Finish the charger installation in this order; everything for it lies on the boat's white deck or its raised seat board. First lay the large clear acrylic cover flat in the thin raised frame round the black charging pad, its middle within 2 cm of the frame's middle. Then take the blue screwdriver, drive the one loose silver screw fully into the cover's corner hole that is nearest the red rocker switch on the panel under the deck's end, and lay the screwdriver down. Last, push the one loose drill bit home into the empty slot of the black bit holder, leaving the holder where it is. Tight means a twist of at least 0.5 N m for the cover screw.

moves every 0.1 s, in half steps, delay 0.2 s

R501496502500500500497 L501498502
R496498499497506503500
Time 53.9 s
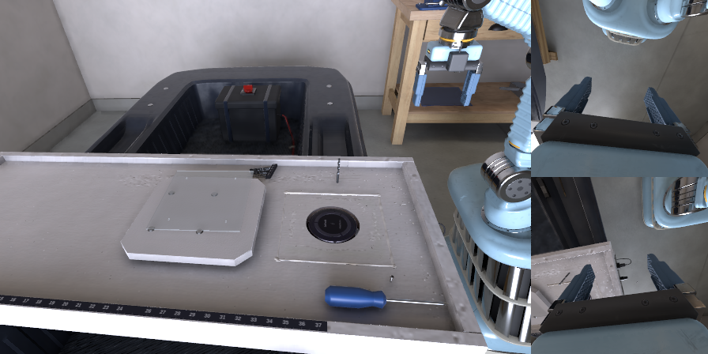C536 R593588433500600500599500487094e661569447 L697588380500600500599500488094e753571419

R487502495496514507492
R469508490491528512500 L504496501
R450512485487542519491
R439516480483554525500
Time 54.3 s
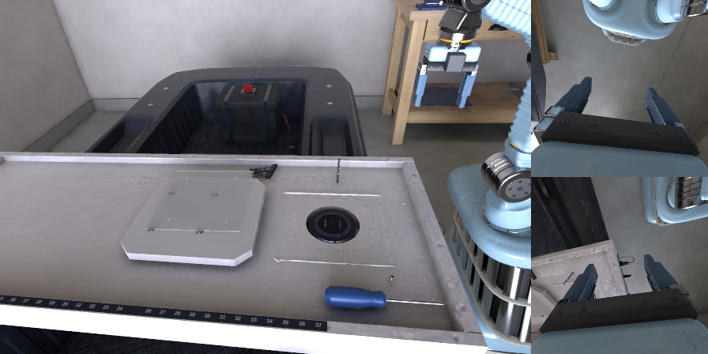C536 R589589432496600497597504478083e661569446 L698588380500600500599500488094e753571419

R433516479481560528491e515500475
R431516478480562530500e518502470
R429516480480562530492e517502467
R429516480480562530500e513504466
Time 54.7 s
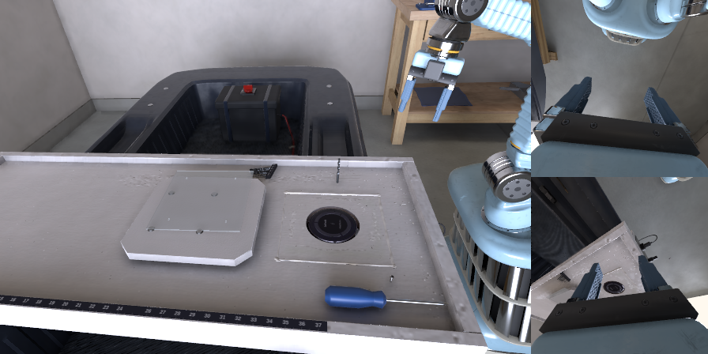C536 R576593427475596491579515440065e663569442 L698588380500600500599500488094e753571419

R430514482480562530491e512504462
R430514484480562530500e509506457
R429516486482562530491e503508455
R432516485482560530500e496506466
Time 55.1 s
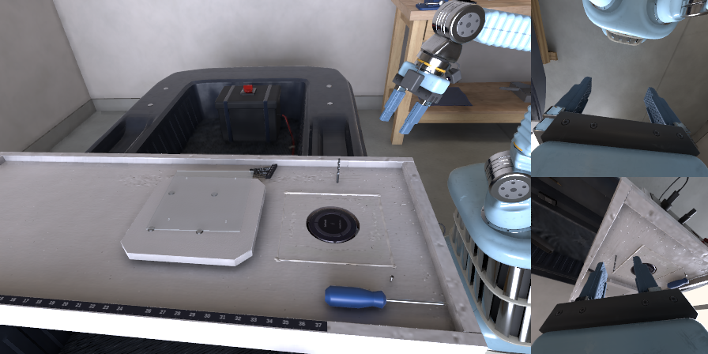C536 R561597423453588494542517411048e664569434 L698588380500600500599500488094e754570419

R432514485480560530492e489504479
R435516488480558530500e480504482
R439520489483554527493e474506479
R451526492486542521500e474506481
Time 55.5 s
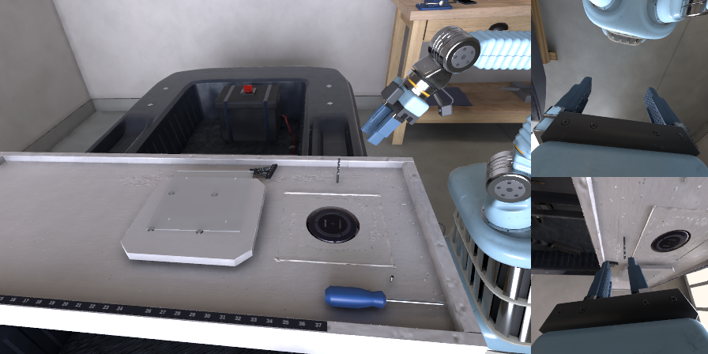C536 R547602420437577507499508400031e662570429 L698588380500600500599500488094e754570419

R464534497492528515500e477504492
R477536500496514507500e483502502
R487528501e490498508
R495514503e496498507
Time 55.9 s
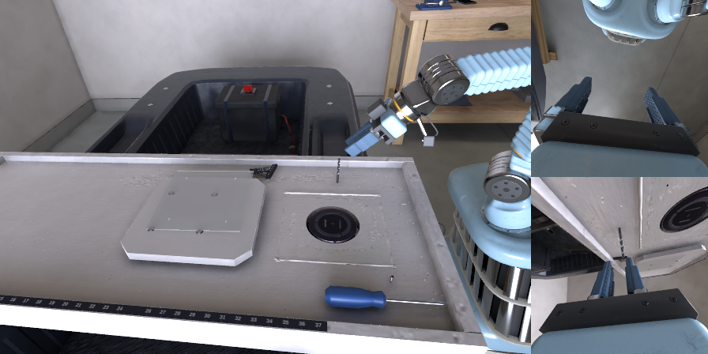C536 R538609419432571517477500403024e657571426 L698588380500600500599500488094e754571419

R501504502500498502497
hold
R502496500500500500500
hold
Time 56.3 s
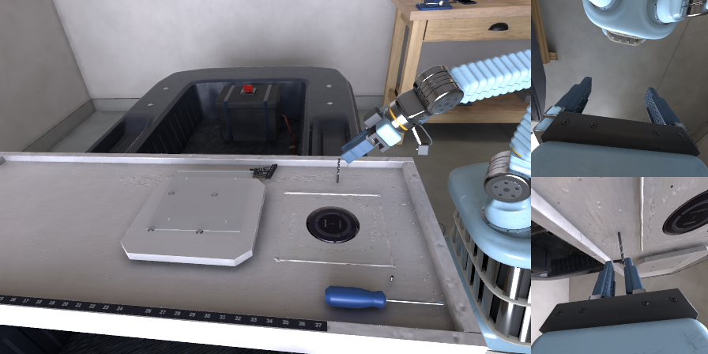C536 R538611419431570516477500403021e656571427 L698588380500600500599500488094e754571419

hold
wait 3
R503494503
R503492503
hold
